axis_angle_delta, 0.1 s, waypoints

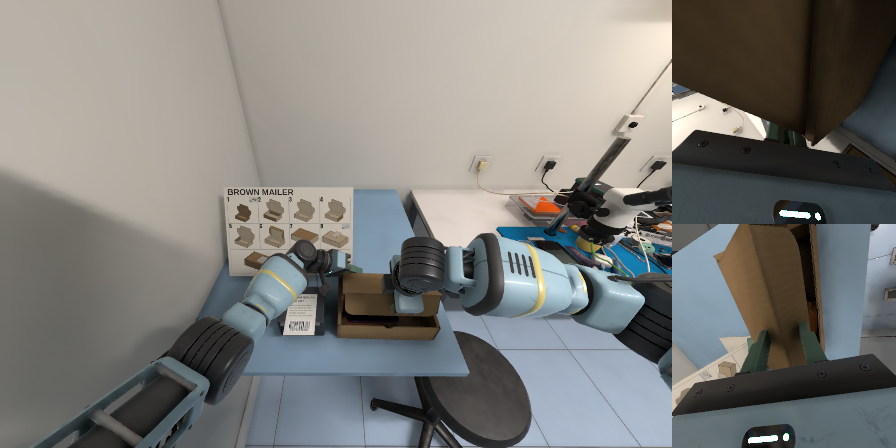R 488 -142 901, 34 -1 -94, -94 3 -34, 40. L 641 -68 806, 20 -80 -57, 32 60 -73, 3. Base. Camera 170 0 1381, 78 0 -63, 0 -100 0

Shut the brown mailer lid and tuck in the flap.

right position: -1.5 0.0 -4.0; rotation: -0.01 -1.00 0.00 16.4; gripper: 3.8
left position: 0.0 -0.1 -0.1; rotation: 0.40 0.70 -0.59 0.1; gripper: 0.7
base: 0.0 0.0 0.0
